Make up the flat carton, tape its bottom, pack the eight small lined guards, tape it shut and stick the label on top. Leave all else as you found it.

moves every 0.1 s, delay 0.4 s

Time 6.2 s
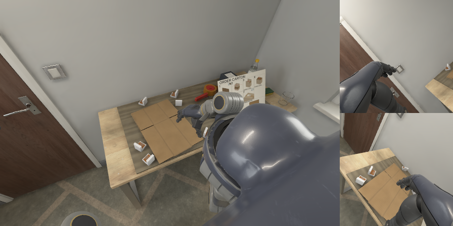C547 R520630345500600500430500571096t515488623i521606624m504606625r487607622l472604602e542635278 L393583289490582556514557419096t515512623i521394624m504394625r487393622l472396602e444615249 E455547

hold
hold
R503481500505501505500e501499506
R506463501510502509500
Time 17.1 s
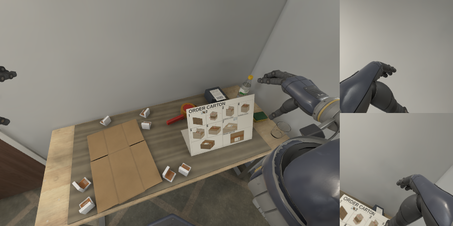C550 R574582329485582556479443579096t515488623i521606624m504606625r487607622l472604602e576628263 L401565310484571568487567427096t515512623i521394624m504394625r487393622l472396602e395614224 E480550

L496515487496498494500e503495473
L497514488497497494500e505496476
L498512489497497494500e504497479
L498510491498498495500e504496483
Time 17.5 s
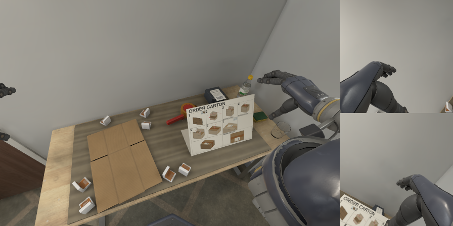C550 R574582329485582556479443579096t515488623i521606624m504606625r487607622l472604602e576628264 L398573304488577563495563422096t515512623i521394624m504394625r487393622l472396602e394613209 E480550

L499508492498499496500e504497486
L499506493498499497500e503498489
L500504495499499498500e502498493
hold
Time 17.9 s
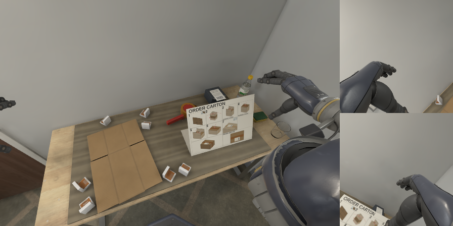C550 R574582329485582556479443579096t515488623i521606624m504606625r487607622l472604602e576628264 L397579300492581558504559419096t515512623i521394624m504394625r487393622l472396602e396611198 E480550

hold
hold
hold
hold
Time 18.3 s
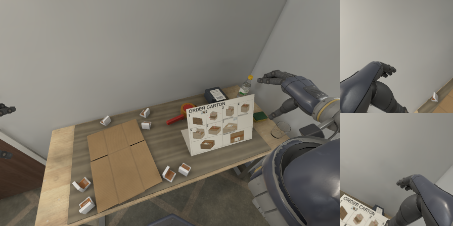C550 R574582329485582556479443579096t515488623i521606624m504606625r487607622l472604602e576628264 L396582298495582557507557418096t515512623i521394624m504394625r487393622l472396602e397610193 E480550

B500498505
B500496512
B500493519
B499491526
B499488533
B500486539
